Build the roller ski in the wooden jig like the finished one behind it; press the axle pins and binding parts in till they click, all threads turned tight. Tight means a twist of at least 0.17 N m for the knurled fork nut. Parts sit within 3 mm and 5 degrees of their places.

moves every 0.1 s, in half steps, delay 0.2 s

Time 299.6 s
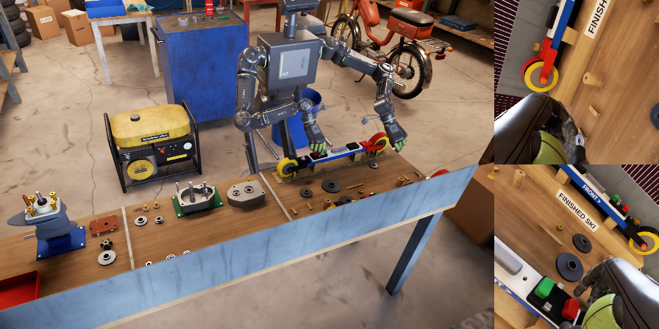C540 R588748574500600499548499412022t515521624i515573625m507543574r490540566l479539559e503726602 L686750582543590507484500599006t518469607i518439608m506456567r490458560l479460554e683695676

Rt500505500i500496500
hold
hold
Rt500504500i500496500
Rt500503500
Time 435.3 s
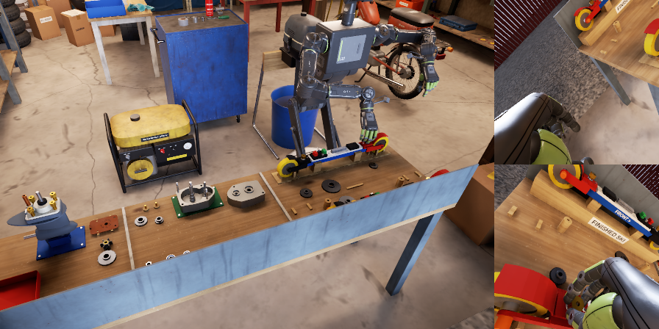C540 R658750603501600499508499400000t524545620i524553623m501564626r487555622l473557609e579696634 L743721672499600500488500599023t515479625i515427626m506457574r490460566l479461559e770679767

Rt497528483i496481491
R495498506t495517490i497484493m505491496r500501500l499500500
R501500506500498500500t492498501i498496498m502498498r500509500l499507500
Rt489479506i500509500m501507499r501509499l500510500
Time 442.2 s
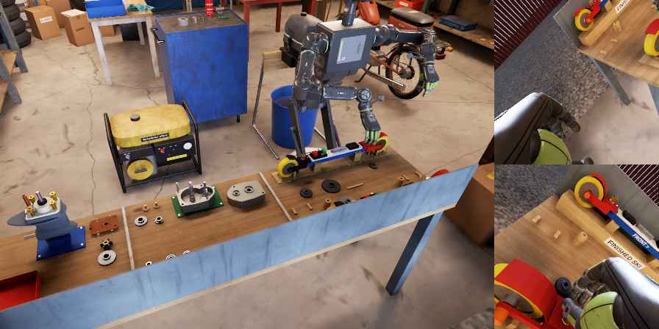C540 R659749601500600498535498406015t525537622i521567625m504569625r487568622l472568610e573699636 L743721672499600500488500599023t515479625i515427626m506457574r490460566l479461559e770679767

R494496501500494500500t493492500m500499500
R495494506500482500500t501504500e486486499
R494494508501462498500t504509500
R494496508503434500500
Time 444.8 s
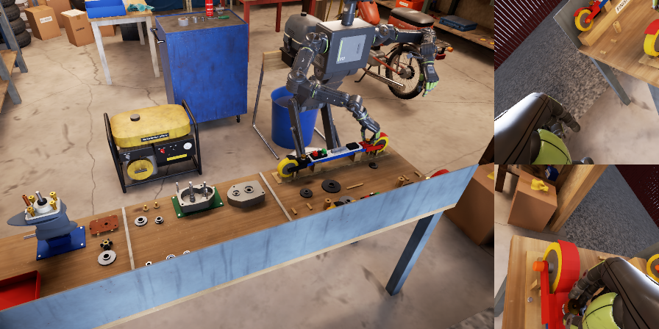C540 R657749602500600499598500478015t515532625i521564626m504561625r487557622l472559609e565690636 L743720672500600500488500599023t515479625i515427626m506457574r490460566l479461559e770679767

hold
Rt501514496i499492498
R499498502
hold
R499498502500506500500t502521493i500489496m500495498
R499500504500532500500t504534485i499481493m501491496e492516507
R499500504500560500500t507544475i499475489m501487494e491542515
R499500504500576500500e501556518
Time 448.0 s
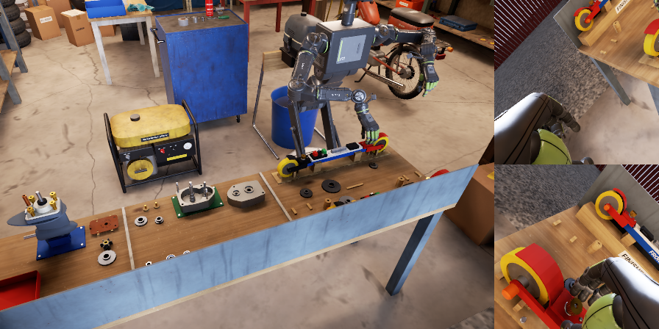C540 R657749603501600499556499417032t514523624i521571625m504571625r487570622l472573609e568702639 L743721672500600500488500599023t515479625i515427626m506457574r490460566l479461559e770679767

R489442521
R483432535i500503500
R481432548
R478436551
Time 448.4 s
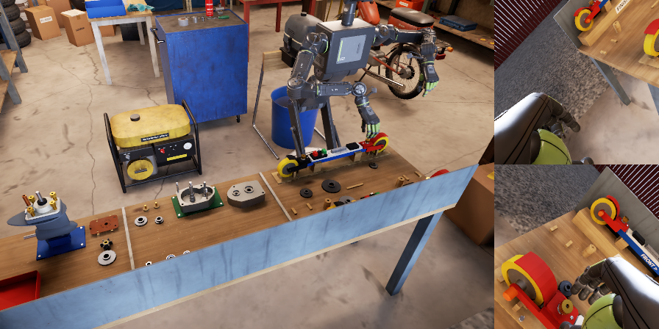C540 R655737607501600499556498417039t515520624i521574625m504574625r487574622l473576609e565698639 L743721672500600500488500599023t515479625i515427626m506457574r490460566l479461559e770679767

R479448547
R486464532
R493484515
hold
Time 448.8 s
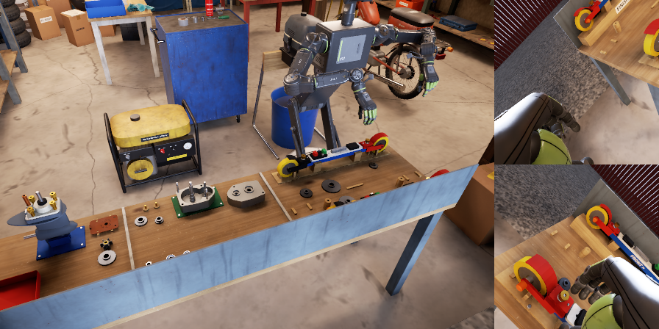C540 R652727616501600498556498417040t515519624i521574625m504574625r487574622l473576609e562694638 L743720672500600500488500599023t515479625i515427626m506457574r490460566l479461559e770679767

hold
hold
hold
hold
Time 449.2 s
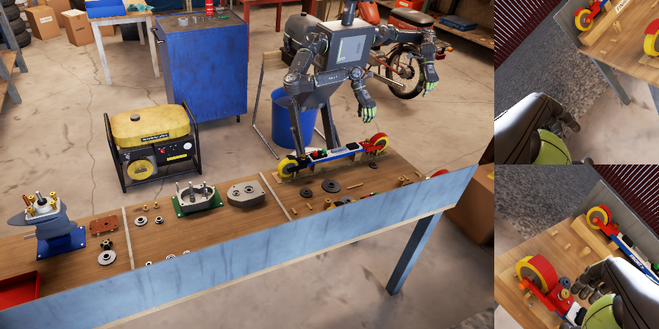C540 R652726616501600499556499417040t515519624i521574625m504574625r487574622l473576609e562694638 L743721672500600500488500599023t515479625i515427626m506457574r490460566l479461559e770679767

hold
hold
hold
hold
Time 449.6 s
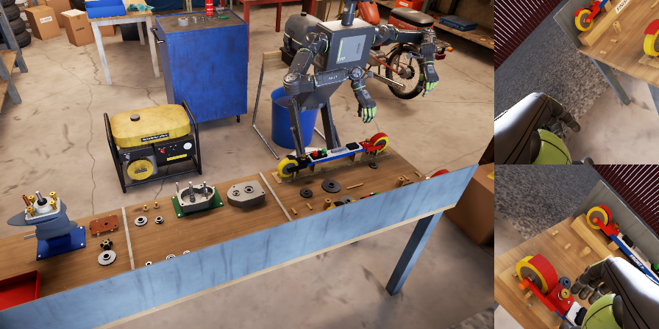C540 R652726616501600499556499417040t515519624i521574625m504574625r487574622l473576609e562694638 L743720672500600500488500599023t515479625i515427626m506457574r490460566l479461559e770679767

hold
hold
hold
hold
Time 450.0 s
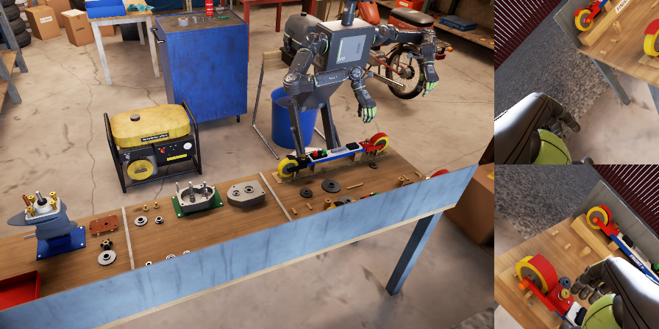C540 R652726616501600499556499417040t515519624i521574625m504574625r487574622l473576609e562694638 L743721672500600500488500599023t515479625i515427626m506457574r490460566l479461559e770679767

done
